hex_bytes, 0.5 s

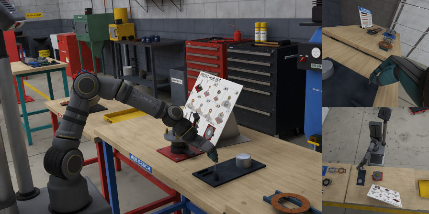R 152 552 1185, 39 88 26, 53 2 -85, 0, tips 13 34 104, 14 44 106, 5 36 55. Base. Camera 639, -2 28 96, 100 7 0

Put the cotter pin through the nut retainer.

8EE581790BD87F5A06FFF80080080080080080080080D7F9800800800
